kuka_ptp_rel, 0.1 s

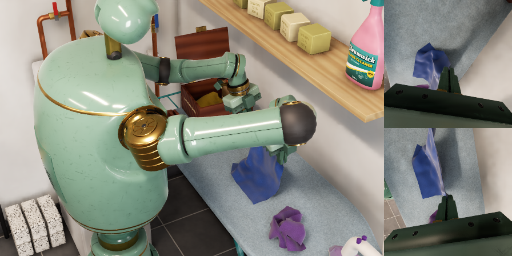R joints 113 34 -127 107 -102 54 -37, 476 -135 1015, 17 20 -97, 98 2 18, 2. L joints 56 21 -55 105 93 -122 -155, 474 57 1018, 22 -20 -96, 97 19 18, 2. Torso joints 404. Base. Camera -268 -1173 2016, 33 75 -58, 91 -41 -1

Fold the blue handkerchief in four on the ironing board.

R: PTP_REL {A1 -1.23, A2 -0.69, A3 0.40, A4 -2.45, A5 1.44, A6 0.04, A7 -2.16}
R: GRIP(0.0)
L: PTP_REL {A1 -0.20, A2 -0.62, A3 0.35, A4 -2.20, A5 -0.93, A6 1.04, A7 -1.77}
L: GRIP(0.2)
